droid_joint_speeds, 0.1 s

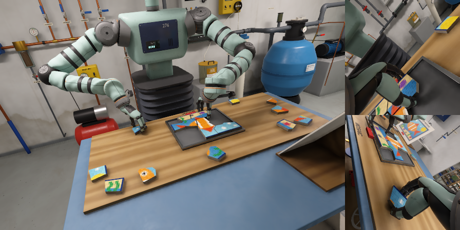R joints 14 69 -50 135 36 -60 62, 315 -210 25, 0 0 -100, 87 50 0, 37, tips 13 13 104, 18 62 105, 4 63 105. L joints 59 31 -69 84 143 -124 -74, 346 97 33, -8 -2 -100, 100 0 -8, 57, tips 13 -3 104, 18 -73 106, 3 -73 105. Torso joints 280. Base. Camera 999 -242 434, -85 24 -48, 33 94 -10

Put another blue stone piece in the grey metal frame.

[0.01, -0.01, 0.00, 0.00, 0.00, -0.01, 0.00, 0.72, 0.000, 0.000, 0.000, 0.000, 0.000, 0.000, 0.000, 0.000, 0.000, 0.04, 0.03, -0.01, 0.05, 0.05, 0.00, 0.04, 0.23, 0.000, 0.014, 0.000, 0.000, 0.000, 0.000, 0.000, 0.000, 0.000, 0.000, 0.000, 0.000, 0.00]
